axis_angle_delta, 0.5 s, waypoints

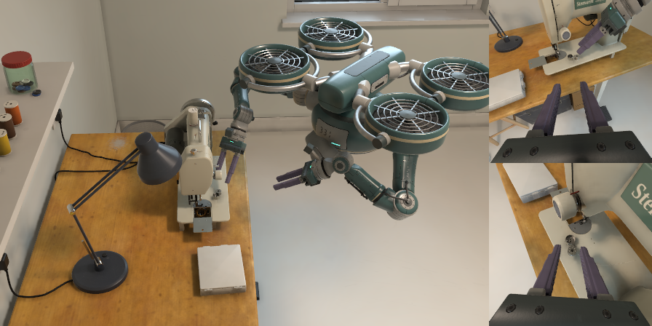R 390 -253 108, 65 17 -74, 25 -97 0, 34. L 334 -49 163, 39 -76 -52, -89 -46 0, 34. Camera 1573 931 1396, -60 -54 -59, -68 74 0

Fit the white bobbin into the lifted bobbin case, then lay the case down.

right position: -0.2 -0.7 0.0; rotation: 0.01 0.03 1.00 1.6
left position: 0.1 0.0 0.0
